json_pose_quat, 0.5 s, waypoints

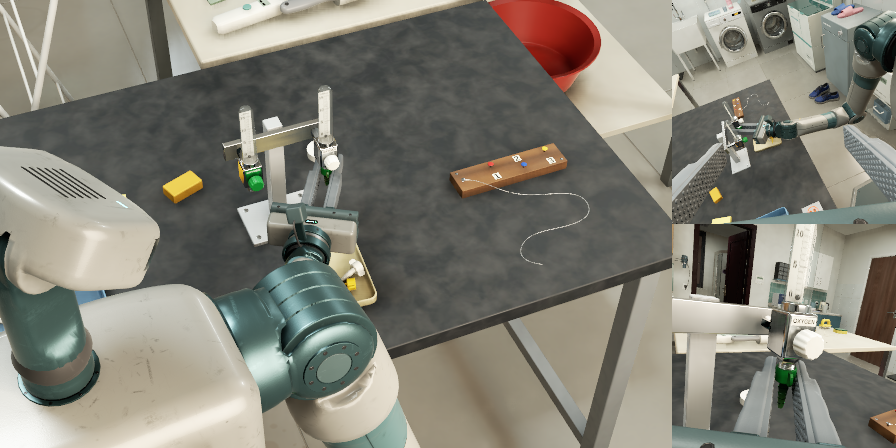R 599 -505 140, 82 -57 0, -57 -82 0, 18. L 467 62 584, -21 -83 -51, -95 31 -11, 128. Camera -565 27 1329, 63 -29 -72, -43 -90 -1
{"right": {"position": [0.599, -0.505, 0.140], "rotation": [0.212, 0.674, -0.212, 0.675], "gripper": 0.018}, "left": {"position": [0.467, 0.062, 0.584], "rotation": [0.369, 0.490, -0.719, 0.327], "gripper": 0.128}}

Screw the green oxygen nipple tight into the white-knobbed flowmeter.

{"right": {"position": [0.603, -0.493, 0.141], "rotation": [0.019, 0.706, -0.017, 0.707], "gripper": 0.000}, "left": {"position": [0.467, 0.061, 0.584]}}
